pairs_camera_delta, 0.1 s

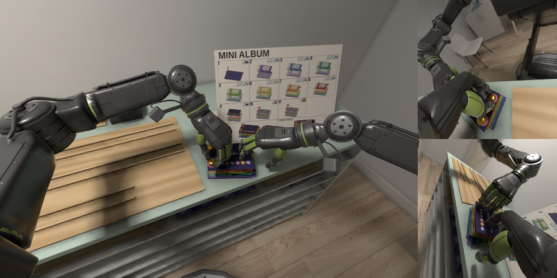R 138 60 532, -25 60 76, -92 -38 0, 67, tips 15 6 124, 24 88 125, 7 88 125, -10 40 66, -21 39 59. L 10 55 511, 0 71 70, -81 -41 41, 11, tips 16 -34 123, 21 -64 126, 4 -56 124, -13 -55 122, -27 -57 109. Base. Head 6 46. Camera 1272, 0 -70 -72

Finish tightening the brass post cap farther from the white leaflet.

R: position x=+3 y=+17 z=+12 rotation rx=-2.2 ry=+2.0 rz=-2.2 grip=-15 thumb thumb_x=+0 thumb_y=+0 thumb_z=+0 index index_x=+0 index_y=+0 index_z=+0 middle middle_x=-1 middle_y=-13 middle_z=+1 ring ring_x=+0 ring_y=+0 ring_z=+0 little little_x=+0 little_y=+0 little_z=+0 | L: position x=+0 y=+0 z=+0 rotation rx=+0.0 ry=+7.0 rz=+7.2 grip=-11 thumb thumb_x=+3 thumb_y=-32 thumb_z=-15 index index_x=-1 index_y=+25 index_z=-10 middle middle_x=+0 middle_y=+6 middle_z=-3 ring ring_x=+0 ring_y=+0 ring_z=+0 little little_x=+0 little_y=+1 little_z=+0 | base forward=+0 left=+0 turn_left=+0.0
